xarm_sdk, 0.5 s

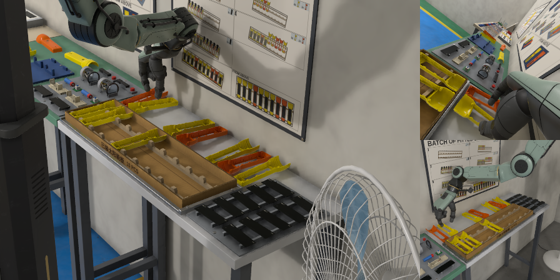R 646 1 61, 0 0 -100, 57 82 0, 23, tips 19 27 149, 20 86 150, 8 52 90, -13 49 80. Base. Camera -1048 -806 870, 83 31 -46, 36 -93 2
arm.set_servo_cartesian([646.0, 1.3, 60.8, 179.9, -0.2, 145.4])
arm.set_gripper_position(170)
arm.move_thumb(19.1, 26.8, 148.6)
arm.move_index(20.0, 85.9, 150.0)
arm.move_middle(7.7, 51.9, 89.6)
arm.move_ring(-13.3, 48.8, 79.5)
base.move(0.0, 0.0, 0.0)

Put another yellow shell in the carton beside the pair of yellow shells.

arm.set_servo_cartesian([647.5, 0.9, 57.3, 179.8, 0.0, 145.1])
arm.move_thumb(19.3, 27.3, 148.7)
arm.move_index(19.9, 85.5, 150.0)
arm.move_middle(7.7, 52.1, 90.0)
arm.move_ring(-13.3, 48.8, 79.7)
